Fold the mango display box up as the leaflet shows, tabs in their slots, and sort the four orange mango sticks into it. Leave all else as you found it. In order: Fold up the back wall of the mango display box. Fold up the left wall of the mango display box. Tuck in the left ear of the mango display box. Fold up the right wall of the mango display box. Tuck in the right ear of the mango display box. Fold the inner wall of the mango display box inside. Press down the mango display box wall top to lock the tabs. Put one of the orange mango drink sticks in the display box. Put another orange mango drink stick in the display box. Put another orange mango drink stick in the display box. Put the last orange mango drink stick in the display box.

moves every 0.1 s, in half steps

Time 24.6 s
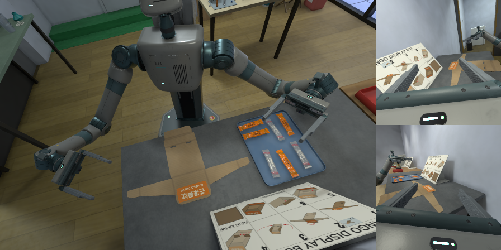C558 R402655290594507468467515407128e350699381 L569638324425507434435511575128e612696425

R500498502 L500498502
R500496502 L500494502
R500488502e500490498 L500488502e500490498
R498478502e500478498 L498476502e500478498
R498464502e500464500 L498464502e500466500
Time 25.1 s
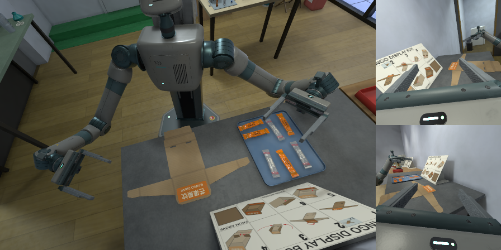C558 R402654290594507468467515407128e350698381 L569637324425507434435511575128e612695425

R498452502e500454498 L498452504e500454500
R500440502e500444498 L500440504e504444498
R500432502e498438496 L500432502e506436497
R500430502e498438496 L500430502e505436494
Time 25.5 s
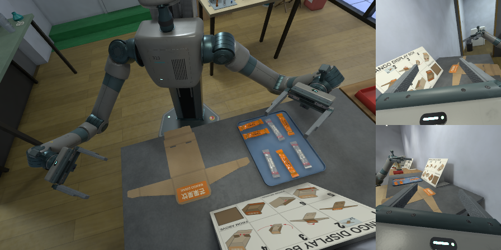C558 R402646290594507468467515407128e349690380 L569629324425507434435511575128e612687425

R498434502e500440496 L500434502e502438496
R498438502e500442498 L500438502e500440498
R498440502e500442498 L498440502e500440498
R500442504e500442500 L498442502e500442500
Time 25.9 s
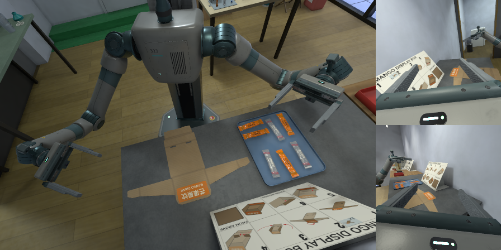C558 R402636290594507468467515407128e349680380 L569619324425507434435511575128e613678424

R500442504e500442500 L498440502e500442500
R500440504e500442498 L500438502e500440498
R500440502e502442498 L500440502e500442498
R498442502e502442498 L500442504e500444500
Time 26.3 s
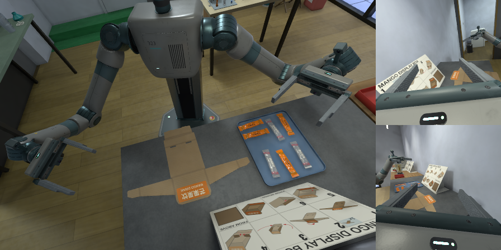C558 R402627290594507468467515407128e349671380 L569610324425507434435511575128e613669424

R500442502e502442498 L498442504e500442500
R498440502e500442498 L498440504e500442500
R500442502e500442500 L498442502e500442498
R498442502e500442498 L500442502e500442498
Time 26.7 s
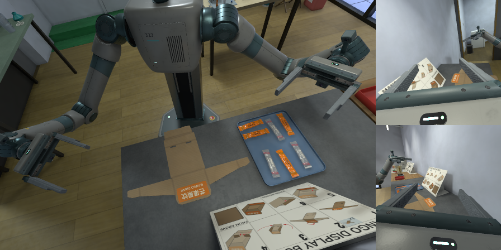C558 R402618290594507468467515407128e349662380 L569601324425507434435511575128e612660424

R500442502e502444500 L500442502e500444498
R498440502e502442498 L500440502e500442498
R500440502e502442498 L500438502e500440498
R498438504e500440498 L498438502e500440498
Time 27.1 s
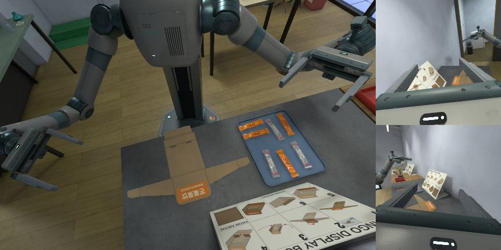C558 R402609290594507468467515407128e349653380 L569592324425507434435511575128e612651424

R500442504e500442500 L498440504e500442500
R500442504e500442500 L498442504e500442500
R500446502e502444500 L500446504e498446502
R498454502e504448502 L500454502e494450503
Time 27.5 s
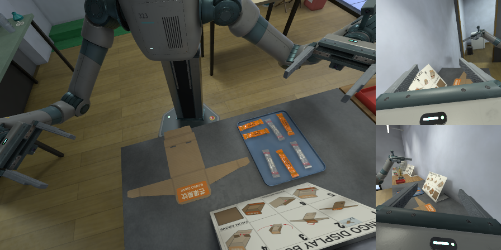C558 R402600290594507468467515407128e349644380 L569583324425507434435511575128e612642424

R498466502e504460502 L500466502e494462501
hold
hold
hold
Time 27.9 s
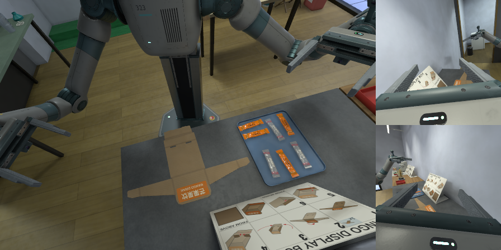C558 R402597290594507468467515407128e350640381 L569579324425507434435511575128e611637425

hold
hold
B496495508
L498496504 B487485523
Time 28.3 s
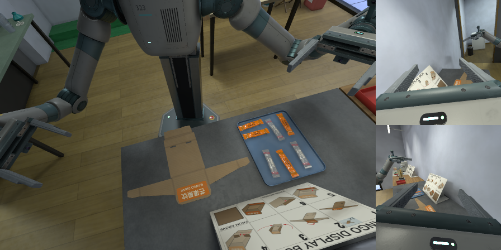C558 R404597289595508469469515406128e349640381 L571580326426507433434510574128e611637426

B478473541
B471464554
B466458563
B464455568
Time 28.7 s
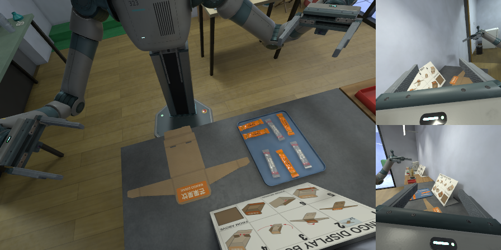C558 R415596296599507485484515402128e347640376 L574579360438507422423511563128e600637460

B465456567
B469460560
B475468549
B483479534
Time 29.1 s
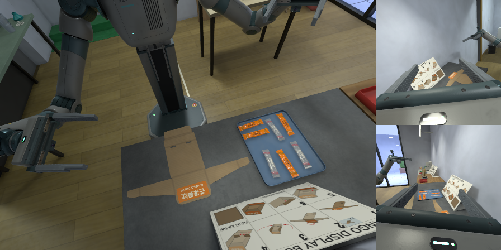C558 R425596302600507502501515401128e347639370 L572579391452507413414511549128e580637497

B492491516
hold
L507502499
hold
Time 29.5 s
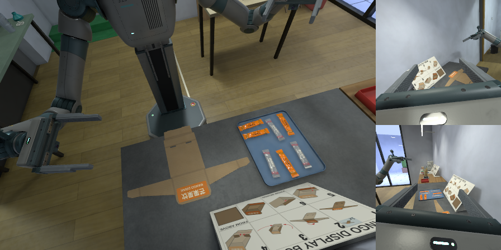C558 R428597302600507503502515401128e347639369 L573580392453507412413511548128e577637502

hold
hold
hold
hold
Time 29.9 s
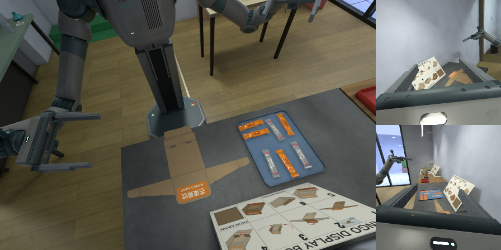C558 R427596302600507503502515401128e347639369 L572579393453507412413511548128e577637502

hold
hold
hold
R504520497498496508496 L464532478507502495493
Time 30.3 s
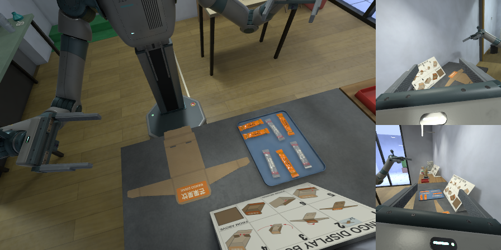C558 R427596302600507503502515401128e347639369 L572579393453507412413511548127e577637502

R510540489496494518491 L433568451516504490486
R515558483495492524500 L408600429522506487500
R514564480493490528496 L396610421525508486493
R514568480492490530500 L393614422525508486500
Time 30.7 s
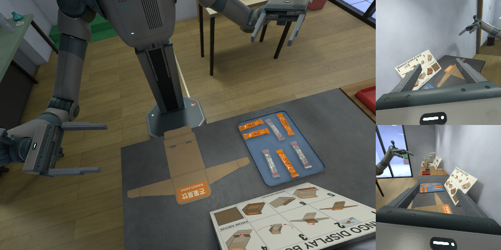C558 R430605300598519507505512401115e347636366 L559594382451520415415511552107e577637502

R515568483492490530496 L391614423526508484493
R515568483492490530500 L393616424526508484500
R515568483492490530495 L393616424526508484493
R514568480492490530500 L393616424526508484500
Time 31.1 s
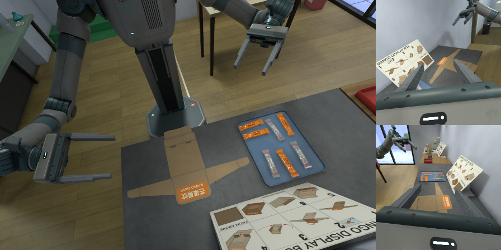C558 R433616297593535512509509401106e348632362 L543612369449535421418510557093e582633496

R514568480494492530496 L393616424526508484493e524498398
R514568480494492530500 L394616425526508484500e505518377
R514566480492490530495 L394614425526506484492e485538363
R514566480492490530500 L395614423526506484500e467550356
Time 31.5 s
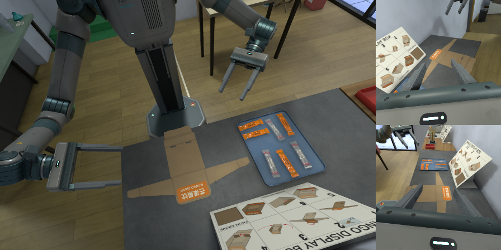C558 R435627293586549515513507401097e351628358 L527630357450550429422508562078e584635480

R512566479492490530496 L393614422527506482493e450556350
R512566481492490530500 L393614422527508482500e436558350
R512566481492490530496 L392612421527508482493
R512566481492490530500 L393612422526508484500
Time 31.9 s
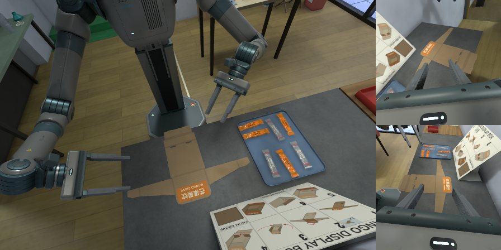C558 R437638290576563517518506402089e356624353 L511649345452563439425506566064e575644457

R512566479492490530495 L393610422526508484493
R512564479492492530500 L394612425526508484500
R512564479492492530496 L394610425524508483493
R512564479492490530500e556478477 L396610426524508483500
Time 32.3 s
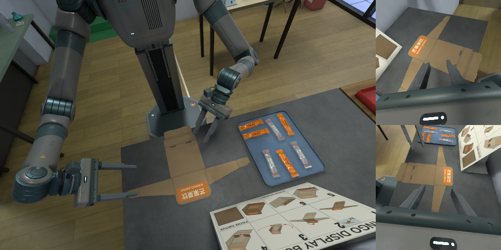C558 R439648286565574518522505403080e361620350 L494666332455575451428502570050e562650437

R512560481492490530500e555478478 L401604430524508483500
R509544487 L427576450
R504524496496496513500 L458542472511502492500
L485516490
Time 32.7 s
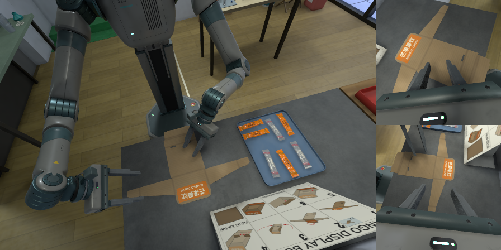C558 R441655284556581518525505403080e367618347 L483678324459582460430500572050e549651423

hold
R501498503
hold
hold
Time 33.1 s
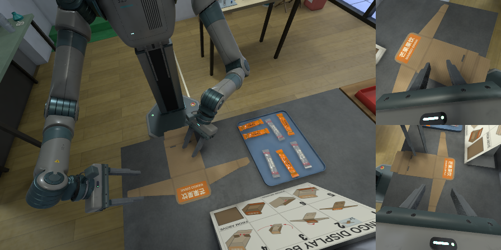C558 R441655284555582518525504403080e368618347 L483679324459582460430500572050e549651422

hold
hold
R500496504 L500496504
R502496505
hold
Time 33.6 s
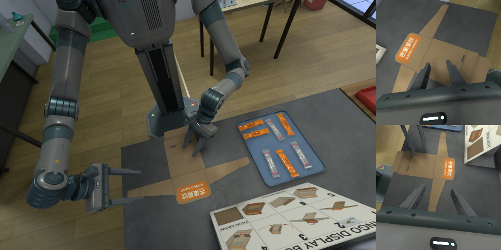C558 R441655284555582518525504403080e368618347 L483678324459582460430500571050e549651422

hold
hold
L476530499500502500500
L455560496
L453572495
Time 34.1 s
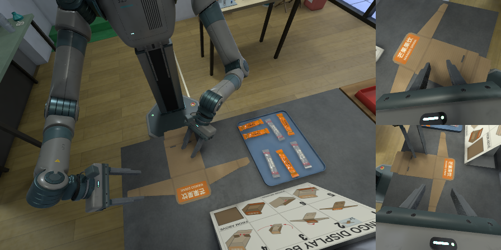C558 R441655284555582518525504403080e368618347 L481682324459582460431500572050e547652422

L470560498
L489534499
L496516503
R500496504
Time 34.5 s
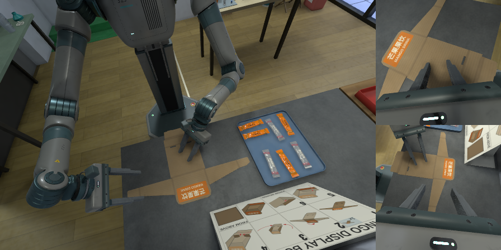C558 R441655284555582518525504403080e368618347 L477689323459582461431500572050e543655423

hold
L499500502
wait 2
L499504502
L499508502
hold
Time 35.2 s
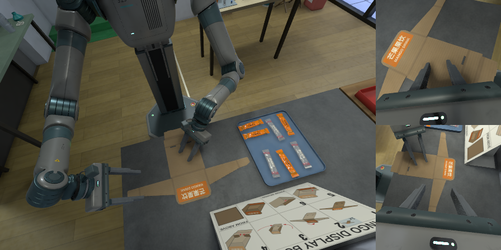C558 R441655284555582518525504403080e368618347 L477690323459582460431500572050e543655423

hold
hold
R538522508 L493508528e496512521
R577546516500502500500 L486508555e501520538
R611566524 L481508582e504526555
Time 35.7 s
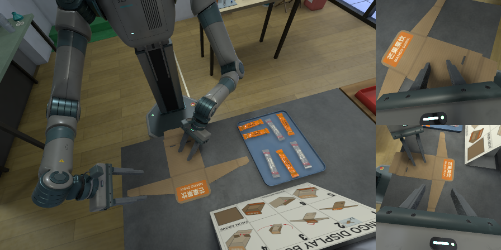C558 R445658285555582518525505403080e370619347 L476690325459582460431500572050e543656425

R623572526 L480508589
R626574525 L485508571
R626576525
R626576525
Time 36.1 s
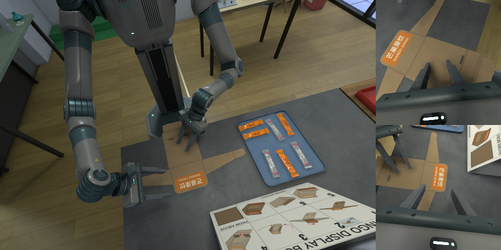C558 R464670289555582518525505403080e383623349 L474689336459581459430500572050e544659433

R620572524
R587552519 L498508508
R549528513
hold
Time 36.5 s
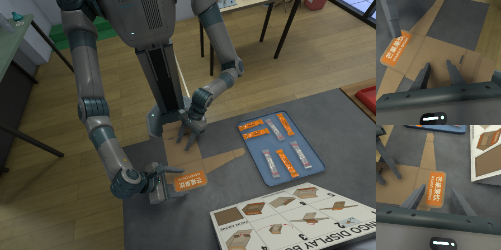C558 R480679291555582518525505403080e395624350 L474690336458581459430500572050e544659433

R504502504500502500500
hold
hold
R501528507
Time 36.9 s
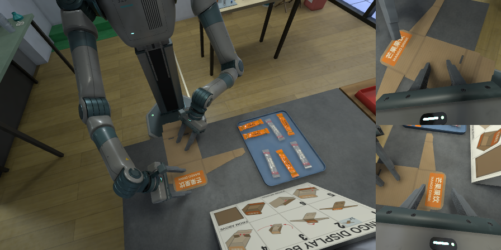C558 R480680292555582518524505403080e396624351 L474690337459582460430500572050e545659433

R504554511
R503564513
R502552510
R498532513e509518513
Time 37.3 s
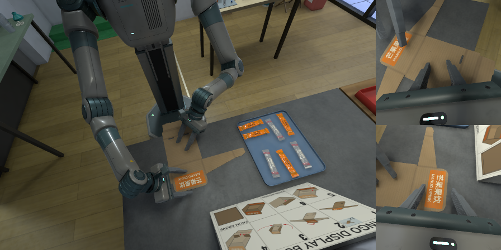C558 R481688293555582518524505403080e397627352 L474690337459582460430500572050e545659433

R496516518
R493506523
R495500524
R495492520
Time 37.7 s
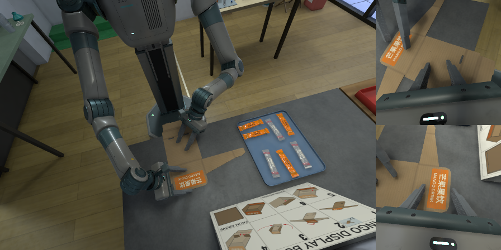C558 R480690295555582517524504403080e395631355 L474690337459582460430500572050e545659433

R496482513
R498466513
R498452513
R493434519
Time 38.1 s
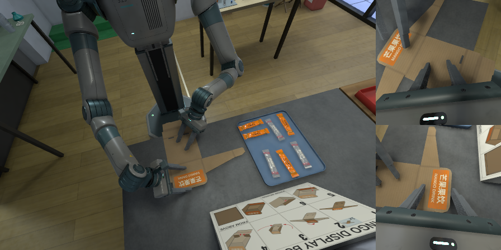C558 R480686296555582516523504403081e393631355 L474690337458582460431500572050e545659433

R488418528
R482408540
R474402552502500501489
R471408562e453510505
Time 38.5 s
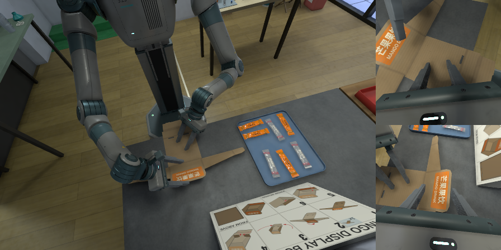C558 R478673301555582516523503403072e386631354 L474690337458582460431500572050e545659433

R470422570502500501480
R472458564
R475496555501498498483
R478528536
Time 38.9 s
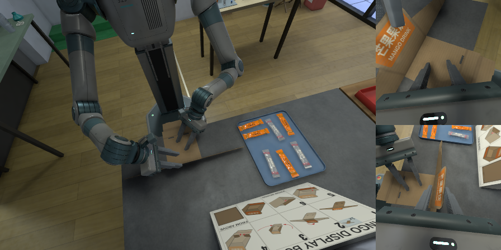C558 R474665311555582516523503403036e379634356 L474690337458582460431500572050e545659433

R483542521
R491534509500500500500
hold
L500506500500500500500
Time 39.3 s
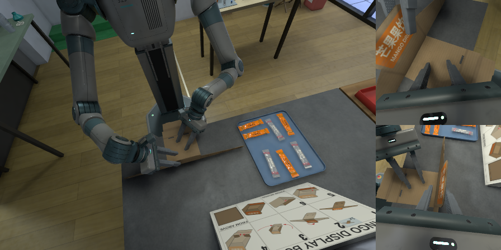C558 R472670313555582516523503403036e376638359 L474690337458582460431500572050e545659433

R499502502500500500492
hold
hold
hold
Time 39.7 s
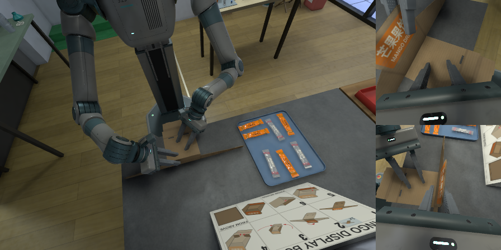C558 R472670313555582516523503403028e376638359 L474690337458582460431500572050e545659433

R499498502500500500472
hold
hold
hold
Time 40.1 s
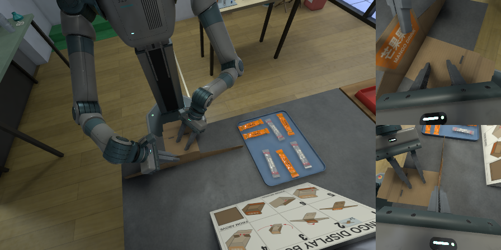C558 R472670313555582517523504403002e376638359 L474690337458582460431500572050e545659433

hold
hold
L529462505501500498481
L559418507501502498467
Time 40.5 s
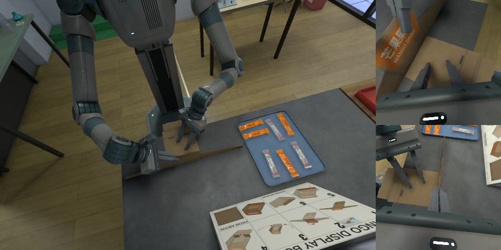C558 R472670313555582517523504403002e376638359 L474689337458582460431500572033e545659433

L594390495500510500500
L618394483500520500494
L635424462500534500500e588416466
L647454446500544500497e575416457
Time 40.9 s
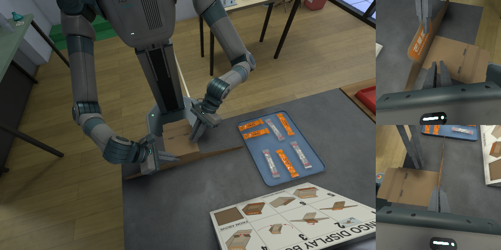C558 R472670313555582516523504403002e376638359 L491674335456582464437500578011e558649429

L653476435500552500500e558416446
L655488432500554500494e542418434
L649500434499552502500
L639518442499548502500
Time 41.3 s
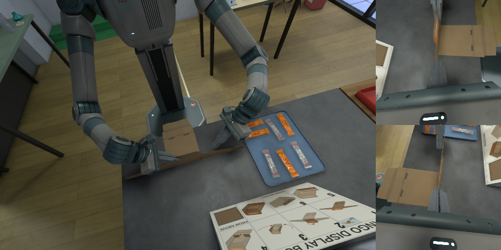C558 R472670313555582516523504403002e376638359 L514672325447582478461500592000e567636421

L598558464498536499500
L555588492496522498500
L510582543488514496500
L480552590479512496500
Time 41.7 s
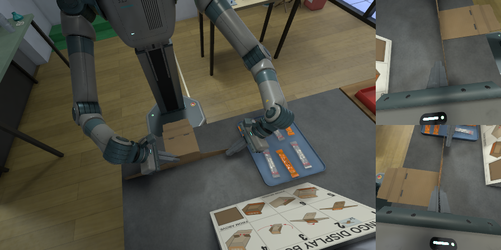C558 R472670313555582516523504403002e376638359 L527682321444581486477501597000e566633416

L455518623470512494500e540558643
L430502631463514493500e534554651
L404496622461516494500
L378494602460516491500
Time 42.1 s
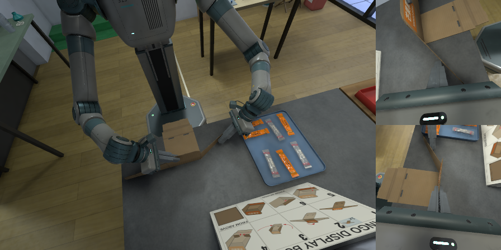C558 R472670313555582517524504403002e376638359 L518685340446580475484519597000e572641439

L357494576461516489500
L344494545460516487500
L337494513460514487500e428564506
L340496481461512485500e405568475
